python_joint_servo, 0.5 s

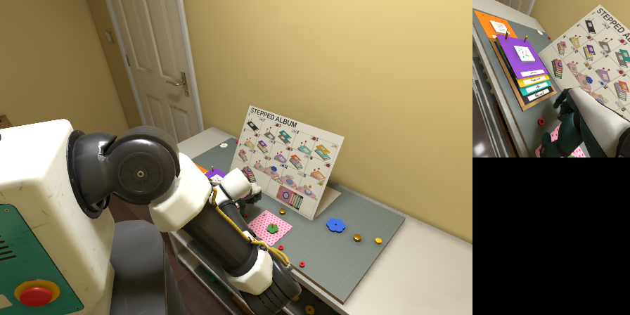R joints -18 29 111 2 -63 46, 357 -401 856, 0 0 -100, 87 -50 0, 34, tips 15 13 111, 15 81 112, 6 44 74, -10 40 66, -21 40 60. Torso joints 440. Base. Camera -358 -252 1558, 82 -15 -56, -24 -97 -8
arm.servo_j([-0.316, 0.513, 1.942, 0.031, -1.103, 0.809])
arm.gripper.move(0.034)
arm.move_thumb(0.015, 0.013, 0.111)
arm.move_index(0.015, 0.081, 0.112)
arm.move_middle(0.006, 0.044, 0.074)
arm.move_ring(-0.010, 0.040, 0.066)
arm.move_little(-0.021, 0.040, 0.060)
torso.move(0.440)
base.move(0.000, 0.000, 0.000)

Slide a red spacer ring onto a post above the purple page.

arm.servo_j([-0.306, 0.489, 1.905, 0.016, -1.076, 0.794])
arm.gripper.move(0.017)
arm.move_thumb(0.017, 0.024, 0.107)
arm.move_index(0.017, 0.070, 0.108)
arm.move_ring(-0.010, 0.041, 0.065)
